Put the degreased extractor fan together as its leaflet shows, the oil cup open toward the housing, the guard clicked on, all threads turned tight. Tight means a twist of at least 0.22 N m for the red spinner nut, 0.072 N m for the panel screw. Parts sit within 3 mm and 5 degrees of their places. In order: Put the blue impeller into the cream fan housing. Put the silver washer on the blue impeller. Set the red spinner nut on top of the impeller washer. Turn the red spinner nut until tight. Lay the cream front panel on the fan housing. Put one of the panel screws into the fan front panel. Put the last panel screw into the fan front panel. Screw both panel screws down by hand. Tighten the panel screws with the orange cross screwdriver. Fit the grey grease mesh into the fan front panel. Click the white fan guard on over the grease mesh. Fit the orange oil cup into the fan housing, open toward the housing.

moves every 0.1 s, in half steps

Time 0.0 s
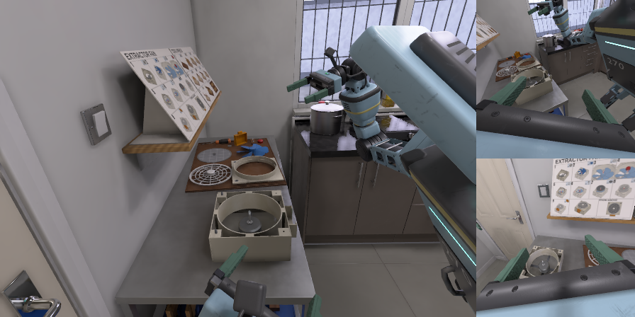C526 R545541452408529475470486594110e624596465 L511578313541524588581534453110e533619232

hold
hold
R498502499501500498500
R495504497499502496500
R493506496498504493500
R491508496498506491500e495486503
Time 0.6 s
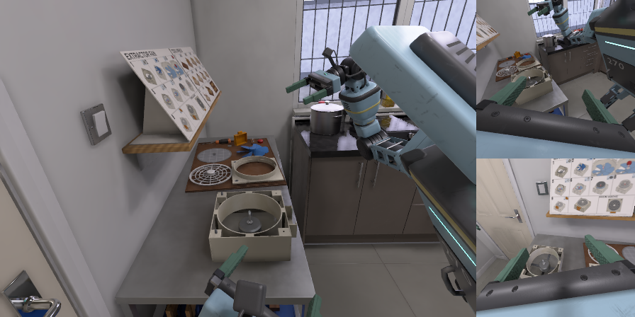C526 R544542451408533477472488595110e625595465 L511578313541524588581534453110e533619232

R487512495499508487500e497486503
R485516496498510485500e501480504
R485518496498512485500e507476504
R484522498496514482500e503476505
R485524500497518481500e503472505
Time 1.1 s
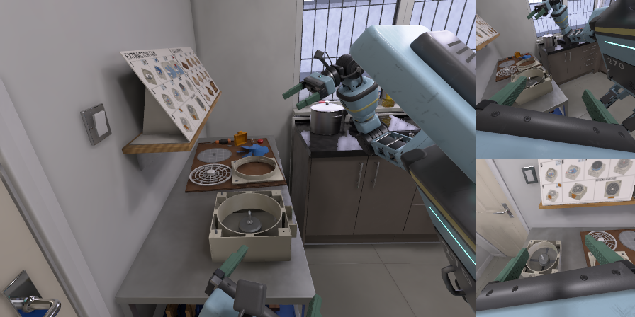C526 R539547450412546486481494598110e625589466 L511578313541524588581534453110e533619232

R486528505497522479500e511466505
R491530510497526479500e514464504
R495534513497528479500e512468503
R497536520497532479500e518464503
R501540527497536481500e520464501
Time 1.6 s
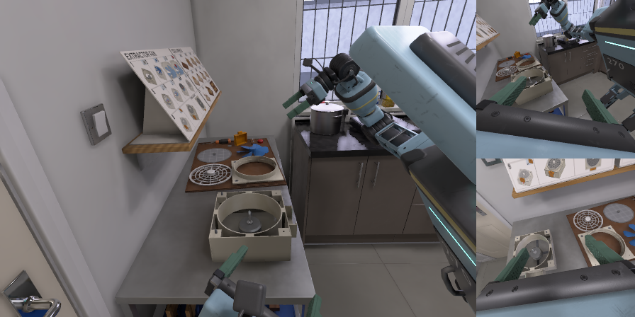C526 R537556454422563507507497600110e628580467 L511578313541524588581534453110e533619232

R510540534497538481500
R517542539496542482500e528466497
R525542546498546485500e532466496
R532546550498548485500e535468495
R540544554499550487500e536468495
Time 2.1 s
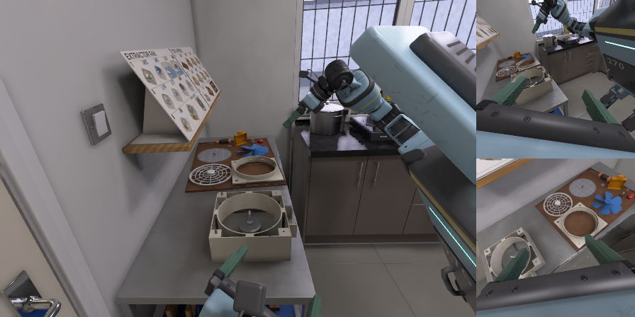C526 R544568466442574534547496588110e636571467 L511578313541524588581534453110e533619232

R549542558498552491500e539474492
R558542563500554494500e542480490
R564544562500554494500e544482489
R569544559501554496500e540486488
R577544555501554498500e543492486
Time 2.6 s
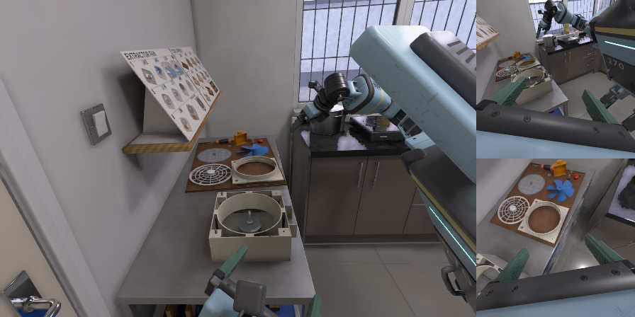C526 R560580482469576557584493554110e648565464 L511578313541524588581534453110e533619232

R581542552502552499500e543492484
R584544549502550501500e544496483
R586542543503548503500e542502482
R585542537503548503500e539506483
R583542530503546503500e538504483
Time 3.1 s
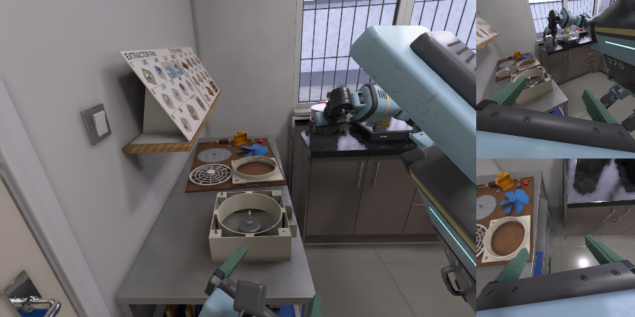C526 R583591494497574567599494511110e660564459 L511578313541524588581534453110e533619232

R580542525501542502500e536506482
R577540520501538502500e536510482
R573538515503536503500e531510483
R566538509503532503500e531512483
R559536505501528502500e527512484
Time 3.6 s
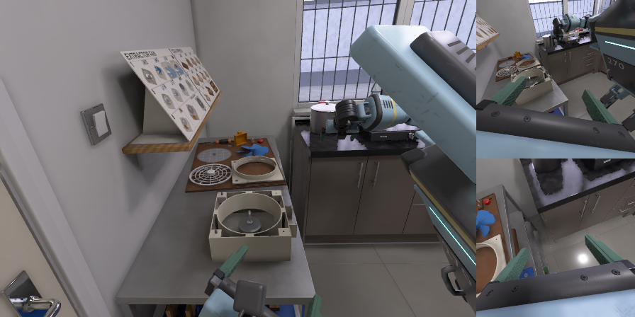C526 R603602498518573566597497477110e669567454 L511578313541524588581534453110e533619232

R551530501501524502500e522508485
R544528499501522502500e520510489
R537524499501518502500e515508489
R529520499502514501500e515506491
R521514499502510501500e510510494
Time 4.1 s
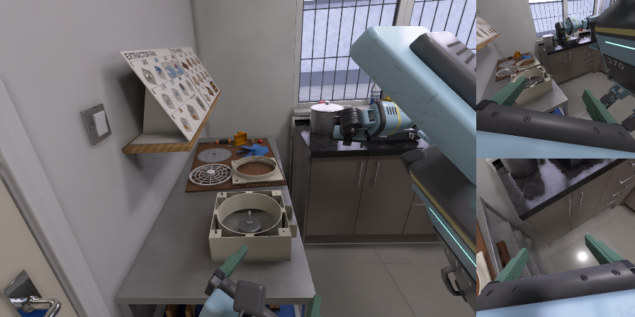C526 R613608498528572564592500461110e675569451 L511578313541524588581534453110e533619232

R513508499
R506504500500502500500
hold
hold
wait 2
L496502501496496499500
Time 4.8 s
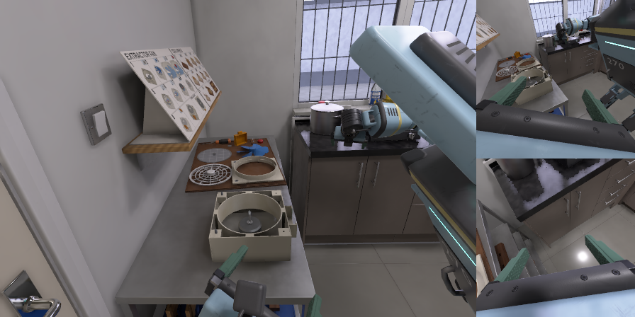C526 R615609498528572564591500459110e675570450 L511578313541524588581534453110e533619232

L491506504488490497500e497482481
L482512506481482493500e496468466
L474518504473476491500e497458456
L465524499470468488500e501450449
L457530491470460488500e506440439
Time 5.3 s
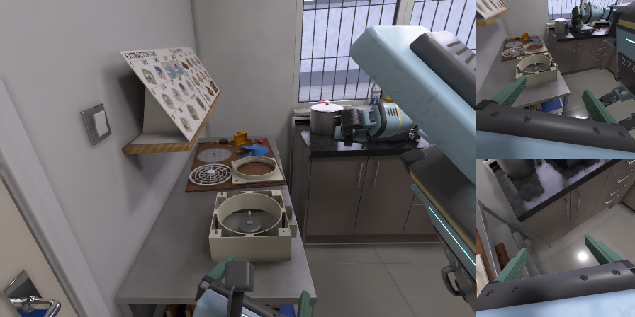C526 R615609498528572564591500459110e675570450 L506582314527539588591520464110e533610223

L450536479470454488500e514436431
L443538464472448489500e522436431
L440538451476446488500e530436431
L441538439480446489500e536438435
L445534432484448490500e541444438
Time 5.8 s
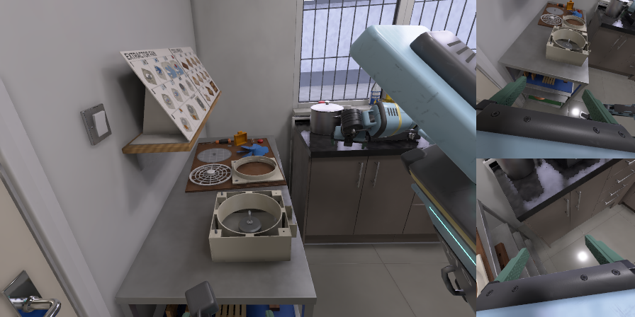C526 R615609498528572564591500459110e675570450 L491593304492559581600504507110e539593205

L454526430489452493500e543452447
L462522432493458494500e543460453
L470518440497468495500e536470466
L479512455499476498500e527482476
L488506474499486498500e516488486
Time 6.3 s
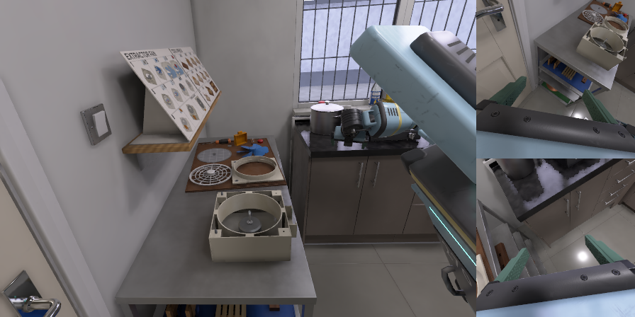C526 R615609498528572564591500459110e675570450 L481598287468564570591500541110e549583194

L497504489501494498500
R500500500 L499500498500498500500
hold
hold
hold
B500499501
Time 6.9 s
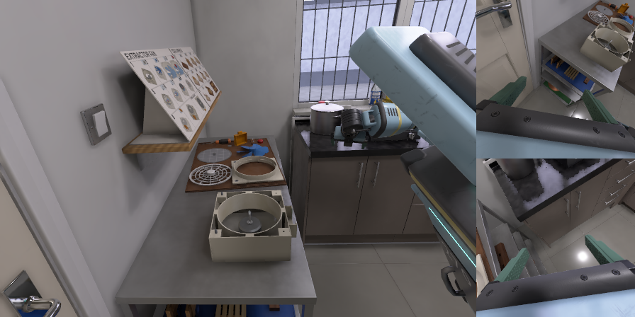C526 R615609498528572564591500459110e675570450 L480599286467564569590500544110e550583193

B499497502
B499495504
B498492505
B498490507
B497487509
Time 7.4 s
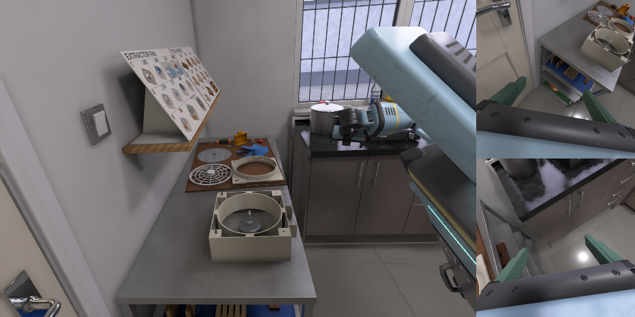C526 R613609501527572564592500461110e675570454 L482599287466564568589500545110e553583195

B497485511
B496483513
B496481514
B496479515
B495477517
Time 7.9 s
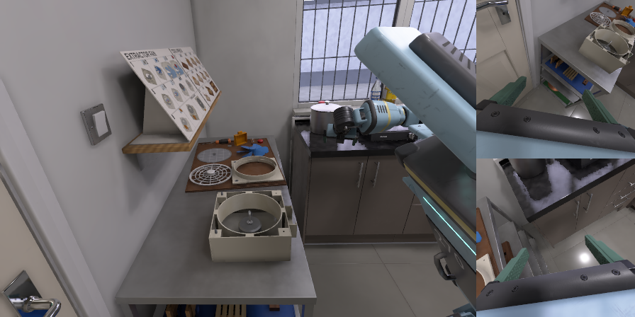C526 R608609509524572565594500465110e672570465 L488599288462564567587500549110e563583201

B494475519
B494473520
B494471521
B494469522
B494468523
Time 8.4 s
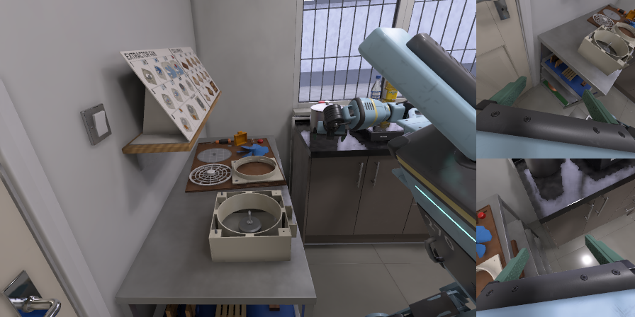C526 R599609521519572567596500473110e666570482 L497599292457564564583500556110e579583210

B493467524
B493465525
B493464526
B492463527
B492462528
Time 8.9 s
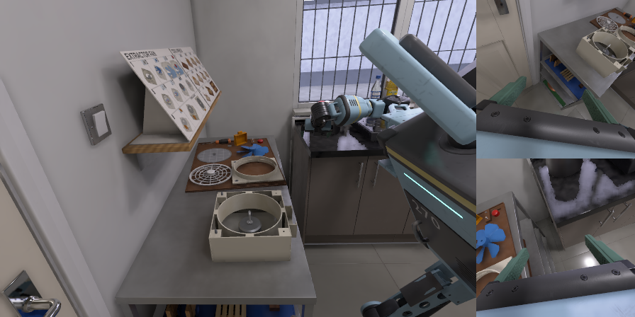C526 R589609534513572568598500481110e658570503 L506599297452564560578500563110e597583224

B492461528
B492460529
B492460529
B492460529
B492460529
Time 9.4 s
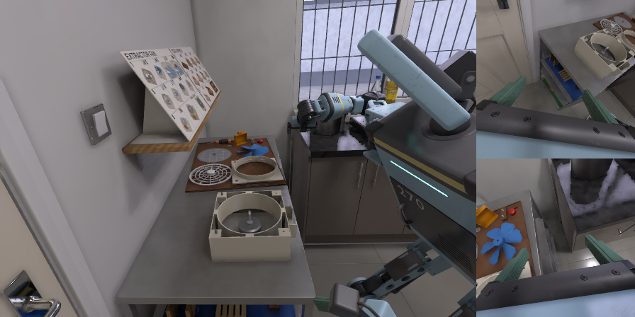C526 R572609550505572569600500493110e645570526 L518599305445564554570500572110e615583241

B492460530
B492459530
B492460529
B492460528
B492461528
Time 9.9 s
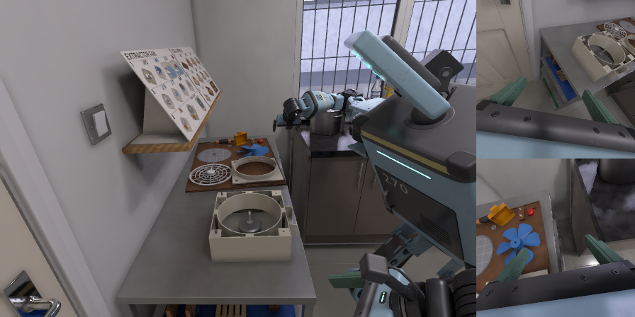C526 R555609563497572570600500504110e630570547 L529599313440564547561500579110e632583261

B492461528
B492462528
B493463527
B493465526
B493466525
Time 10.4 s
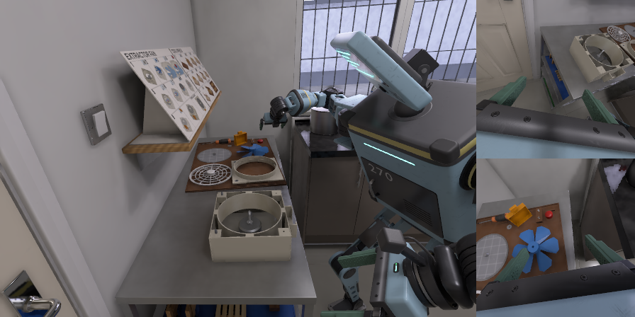C526 R539609573491572569599500513110e614570565 L537598322435564541554500584110e646583281

B493467524
B493468523
B494470522
B494471521
B494473519
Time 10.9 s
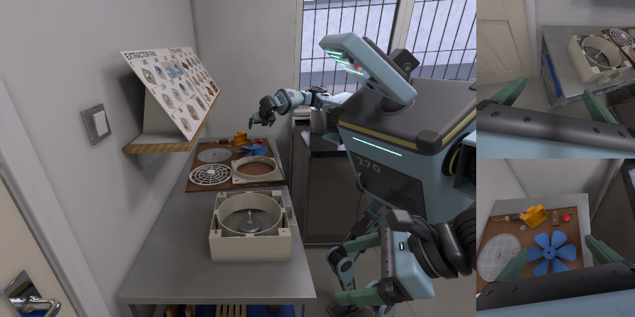C526 R522609581484572568597500523110e600570579 L544599331432564535545500589110e656583299

B495475518
B496477517
B496479515
B496482513
B496484512
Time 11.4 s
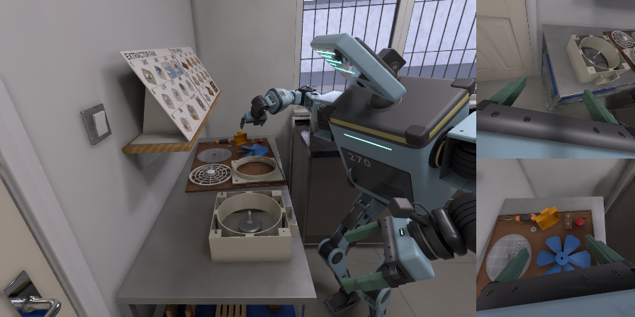C526 R511609585480572567596500529110e589570588 L548599337430564531540500592110e661583312

B496486511
B497488509
B498490507
B499493505
B499495504
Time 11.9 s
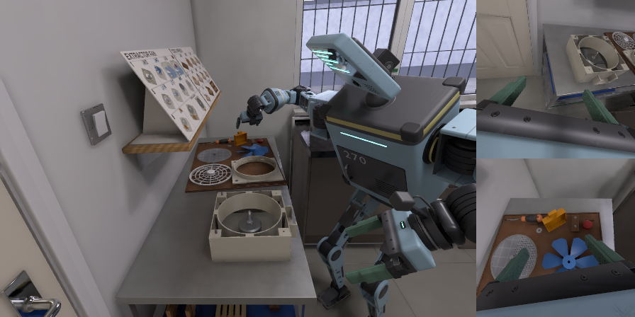C526 R505609587478572566595500532110e583570593 L550599340429564528537500593110e664583319

hold
hold
hold
hold
hold
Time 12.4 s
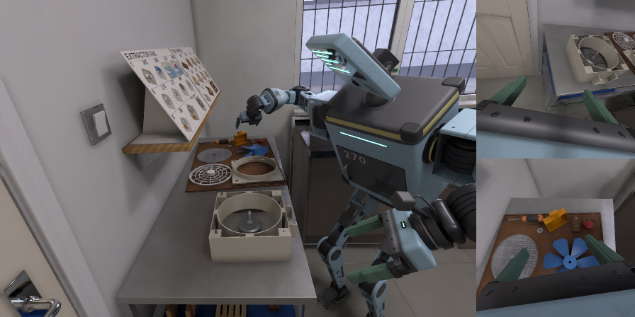C526 R505609587478572566595500532110e582570593 L550599340429564528537500593110e665583319

R502506501
R509534496e506484500
R516564494e505474497
R520578493e502486499
R520582493500500500460e496500499
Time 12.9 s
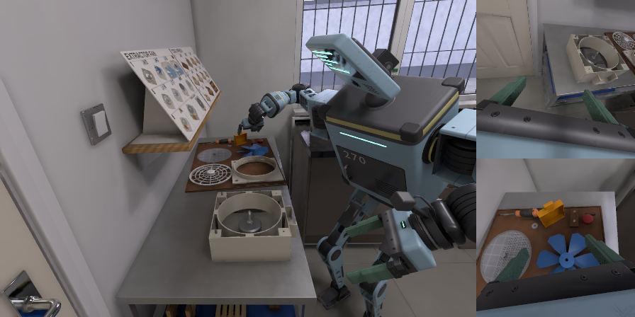C526 R507618586478572566595500532110e583567593 L550599340429564528537500593110e665583319

R519582492498500499460e492506500
R519574492498498499460
R512544495500498500463
R505516497500500500500
hold
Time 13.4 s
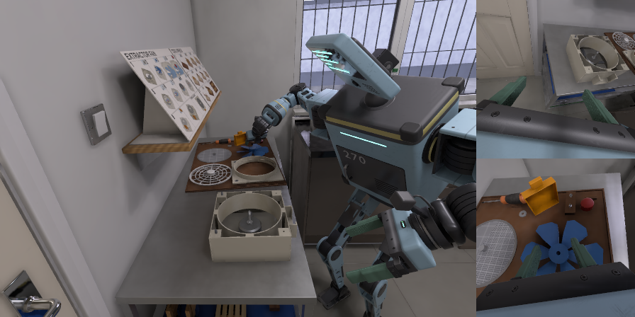C526 R512636585478572566595500532057e581568593 L550599340429564528537500593110e665583319

hold
hold
hold
R499524502
R499546502
R498540499
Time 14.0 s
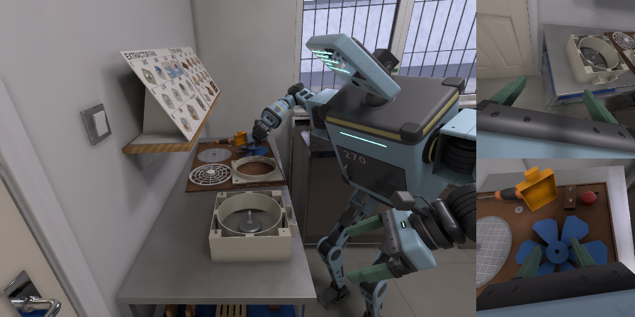C526 R512641585478572566595500532057e579568592 L550599340429564528537500593110e665583319

R500520500
R501508498
hold
R500500500
R500500500500500500481
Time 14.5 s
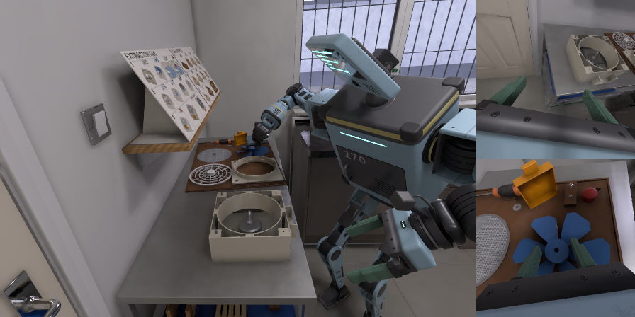C526 R511643585478572566595500532057e577568592 L550599340429564528537500593110e665583319

hold
R500500500
hold
hold
R500500500500500500494
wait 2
R498472501500498500500
R487444501500494500500
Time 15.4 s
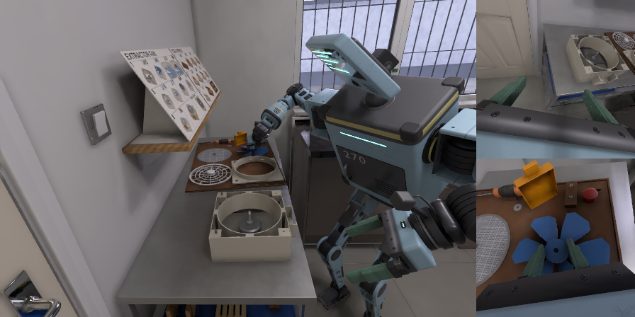C526 R511641585477572565594500533043e578568592 L550599340429564528537500593110e665583319

R454440494500478500500e514498502
R421448487500462500500e496504499
R407452469500452500500e484504498
R415456447502448501500e482502499
R433460423501448502500e476502496
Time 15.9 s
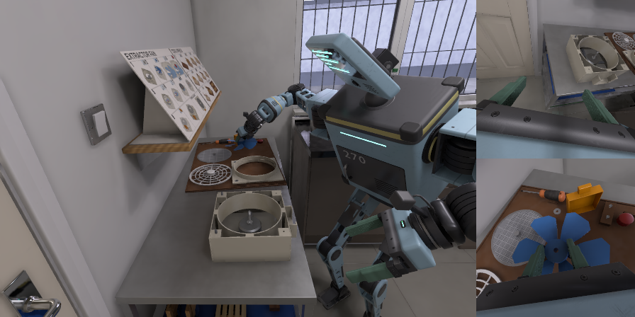C526 R492627578457572554578499563043e577568592 L550599340429564528537500593110e665582319

R448464406499450502500e474504495
R461468397500450500500e474506495
R471472391500450500500
R477474391499450502500
R479476389500450500500
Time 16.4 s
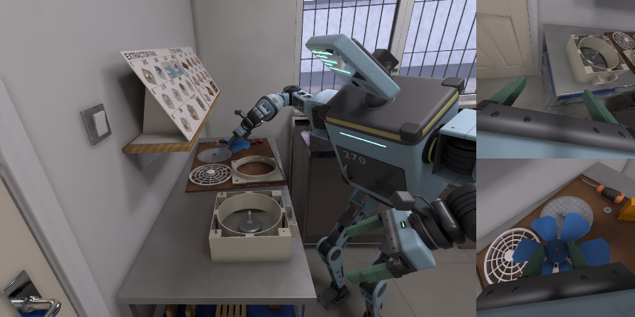C526 R483619553438572531545500589043e570569591 L550599340429564528537500593110e664583319

R484476388500448500500
R486478387500450500500
R489478385498450499500
R491480386498450499500
R494480387499450502500
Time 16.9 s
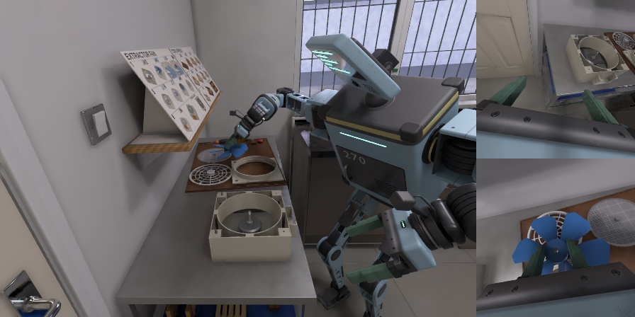C526 R479613519431572495494500600043e558571587 L550599340429564528537500593110e664583319

R496480387499450502500
R499482386500450500500
R501484386500450500500
R503486385500450500500
R505486386498450499500
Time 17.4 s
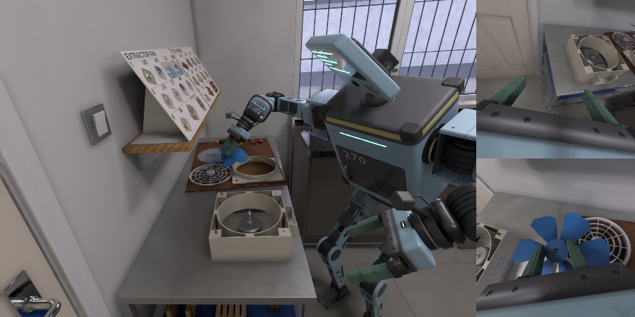C526 R479609491439572467453500588043e542575579 L550599340429564528537500593110e664583319

R509490387500450500500e436512454
R513492388500448500500e439510447
R517494389500450500500e440508443
R523498388500450500500
R527502389499450502500
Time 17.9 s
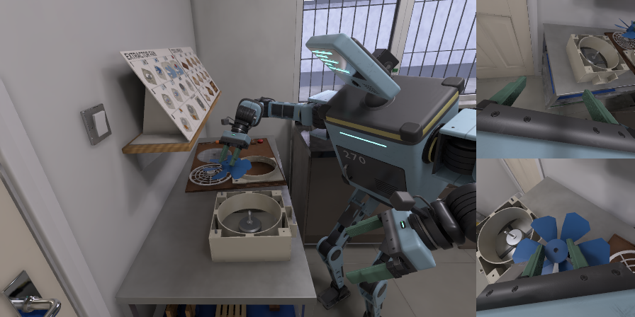C526 R483607457464572441415501553043e525578563 L550599340429564528537500593110e664583319

R532506393498450499500
R538512396498450499500
R543516400500450500500
R547520401500450500500e462514418
R548520403500450500500e466514410
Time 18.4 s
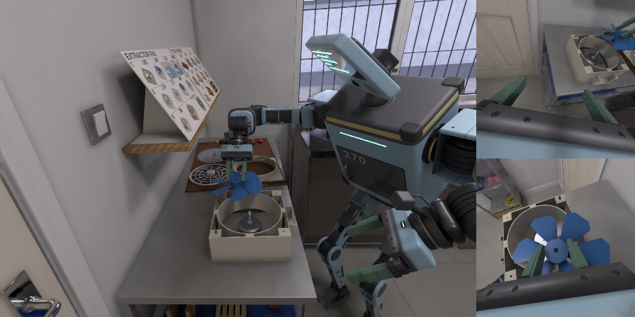C526 R492610432492572431401501513043e513583542 L550599340429564528537500593110e664583319

R548520405499450502500e471518406
R544522410500454500500e477520405
R527512445500470500500
R511504482
hold
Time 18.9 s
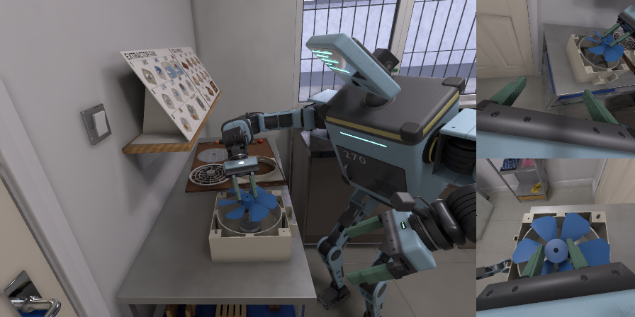C526 R502614411518572433403501476043e508586524 L550599340429564528537500593110e665583319

hold
hold
hold
R503514495
R506528491
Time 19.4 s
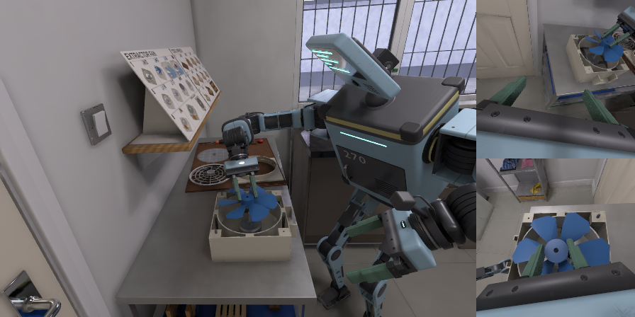C526 R503615411517572433403501476043e508586523 L550599340429564528537500593110e665583319

R506522491500498500500
hold
R500500500
hold
R499502502
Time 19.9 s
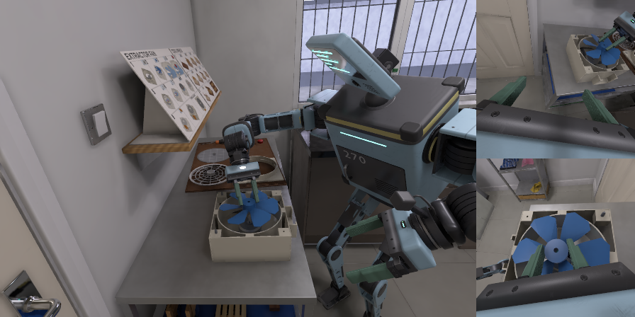C526 R504618410518572433403501475043e508588523 L550599340429564528537500593110e665583319

R499510502
R499520502
R500530500
R500536500
R499538502502500499500
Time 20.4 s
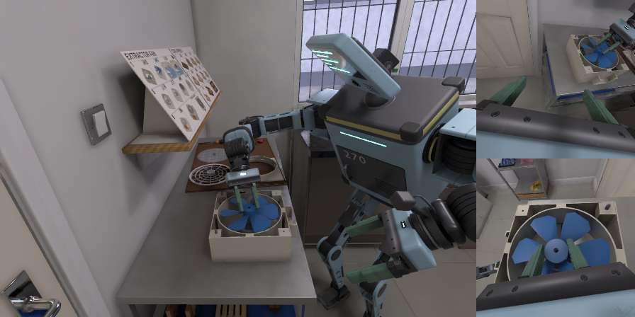C526 R504624410518572433403501475043e508591523 L550599340429564528537500593110e665583319

R499534502
R500526500
R500518500
R500514500
R499514502
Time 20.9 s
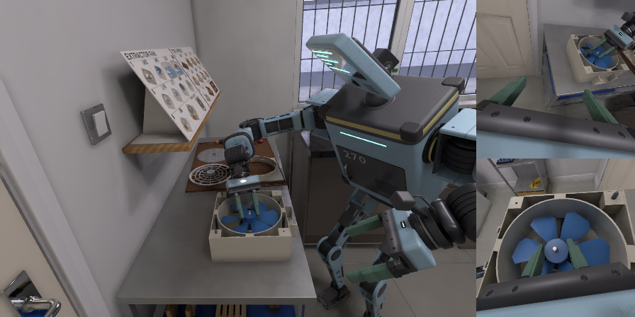C526 R504631410518572433403502475043e509594523 L550599340429564528537500593110e665583319

hold
R499504502
hold
hold
R500504500500500500517
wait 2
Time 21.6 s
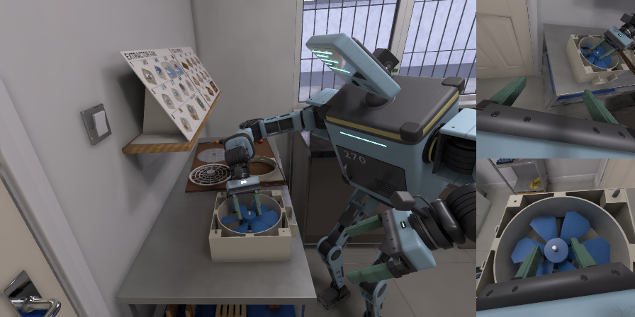C526 R504632410518572433403501475060e509594523 L550599340429564528537500593110e665583319

hold
R500484500
R500454500
R496434507500504500500
R492430521500510500500e496460522
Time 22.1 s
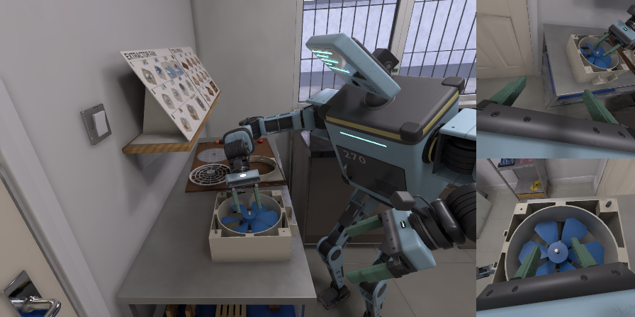C526 R504626410518572433403501476060e509591524 L550599340429564528537500593110e665583319

R482446545502522501500
R468472574502536501500
R461490595500546500500
R459496603500550500500
R459494603500550500500
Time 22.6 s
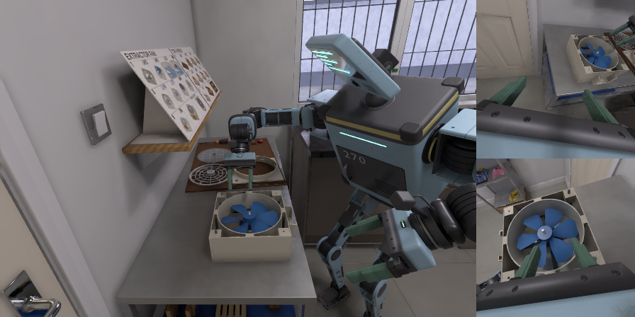C526 R495616431494573432401501511060e514584544 L550599340429564528537500593110e665583319

R457496602500550500500
R459498603500550500500
R460498605502548501500
R462498606502548501500
R464500606500550500500
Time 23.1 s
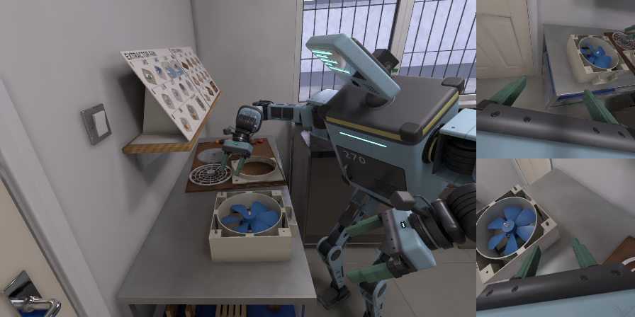C526 R484615460463573442416500554060e527580565 L550599340429564528537500593110e665583319

R468502607501550498500
R469504610501550498500
R471506610502550501500
R475508611502548501500
R477508612500548500500
